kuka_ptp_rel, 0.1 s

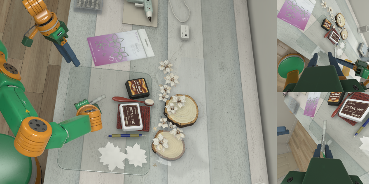R joints 43 117 -75 118 140 -44 -15, 258 -286 117, 29 51 -81, -11 -82 -56, 14. L joints 97 0 -90 100 -102 62 -71, 322 -159 183, 20 -50 -84, 2 -86 52, 36. Torso joints 753. Camera -180 -776 1358, 43 29 -86, 72 -68 13

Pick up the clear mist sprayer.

R: PTP_REL {A1 1.60, A2 0.00, A3 -2.17, A4 0.32, A5 2.43, A6 -1.23, A7 -3.16}
R: GRIP(0.0)
L: PTP_REL {A1 -2.36, A2 -0.61, A3 -1.29, A4 0.51, A5 -6.27, A6 -2.74, A7 3.61}
